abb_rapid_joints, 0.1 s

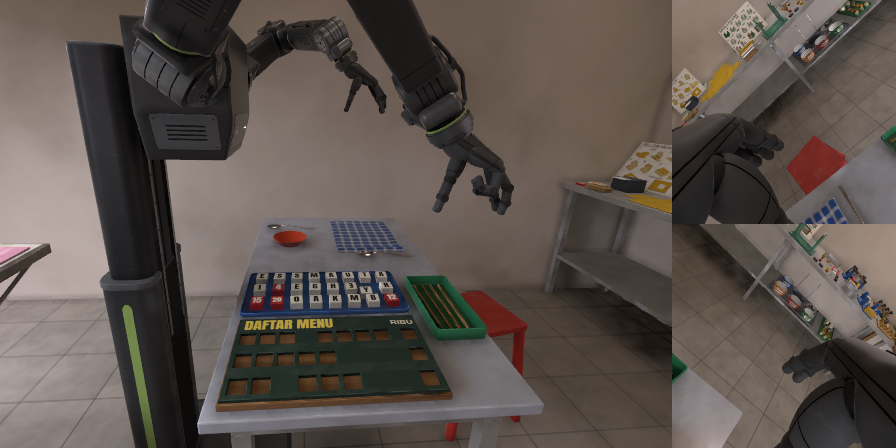R joints -38 126 21 119 63 -37 73, 510 -291 336, 0 0 -100, 100 0 0, 81, tips 13 -11 103, 20 89 104, 5 90 105, -8 33 56, -18 32 50. L joints 147 60 -127 135 83 -69 73, 430 202 470, 0 0 -100, -100 0 0, 81, tips 13 10 103, 18 -89 104, 3 -90 105, -11 -90 102, -24 -88 86. Torso joints 831. Base. Camera 241 -796 482, 11 94 -32, 99 -11 3
T_ROB_R: MoveAbsJ [-38.3,125.6,21.0,119.1,62.9,-37.3,72.8], vmax, fine, tool0;
T_ROB_R: g_MoveTo 80.6;
T_ROB_R: Set_thumb [12.6,-10.6,103.2];
T_ROB_R: Set_index [19.9,88.9,104.3];
T_ROB_R: Set_middle [5.2,89.6,105.3];
T_ROB_R: Set_ring [-8.4,33.5,55.9];
T_ROB_R: Set_little [-17.8,32.5,50.0];
T_ROB_L: MoveAbsJ [147.2,60.0,-127.2,134.7,83.4,-69.2,72.7], vmax, fine, tool0;
T_ROB_L: g_MoveTo 80.6;
T_ROB_L: Set_thumb [12.6,10.4,103.3];
T_ROB_L: Set_index [17.7,-89.1,104.2];
T_ROB_L: Set_middle [3.3,-89.6,105.2];
T_ROB_L: Set_ring [-10.5,-90.1,102.1];
T_ROB_L: Set_little [-23.7,-87.9,85.7];
Set_torso [831.2];
Set_base [0.0,0.0,0.0];

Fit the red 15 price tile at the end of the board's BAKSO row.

T_ROB_R: MoveAbsJ [-36.6,123.0,17.7,120.0,61.1,-38.3,70.9], vmax, fine, tool0;
T_ROB_R: Set_thumb [12.5,-10.3,103.3];
T_ROB_R: Set_index [20.0,88.9,104.3];
T_ROB_R: Set_middle [4.8,89.6,105.3];
T_ROB_R: Set_ring [-8.5,34.2,55.5];
T_ROB_R: Set_little [-17.2,32.5,50.3];
T_ROB_L: MoveAbsJ [147.3,60.0,-127.2,134.7,83.4,-69.3,72.7], vmax, fine, tool0;
Set_base [-0.3,-0.1,0.0];
